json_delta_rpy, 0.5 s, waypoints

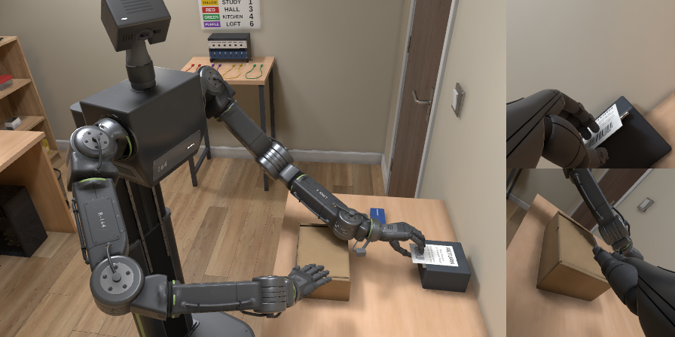R 522 -78 102, 4 22 -97, 14 96 23, 25, tips 46 87 62, 22 121 81, 4 129 85, -15 122 82, -33 103 72. L 725 226 79, 60 23 -77, -72 -27 -64, 19, tips 13 -23 104, 18 -55 105, 3 -55 105, -10 -56 102, -23 -58 92. Base. Camera 805 -687 912, -46 71 -54, 86 51 -6

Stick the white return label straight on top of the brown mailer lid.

{"right": {"grip": 0.30, "thumb": {"thumb_x": 0.2, "thumb_y": 0.1, "thumb_z": 0.0}, "index": {"index_x": -0.9, "index_y": -0.1, "index_z": 0.2}, "little": {"little_x": -0.2, "little_y": -0.5, "little_z": 0.3}}, "left": {"position": {"x": 0.4, "y": -0.1, "z": -0.1}, "grip": 0.09, "thumb": {"thumb_x": 0.0, "thumb_y": -6.9, "thumb_z": 0.1}, "index": {"index_x": 0.0, "index_y": 5.4, "index_z": 0.1}, "middle": {"middle_x": 0.0, "middle_y": 5.7, "middle_z": 0.1}, "ring": {"ring_x": 0.0, "ring_y": 8.5, "ring_z": 0.1}, "little": {"little_x": -0.1, "little_y": 7.5, "little_z": 0.0}}}
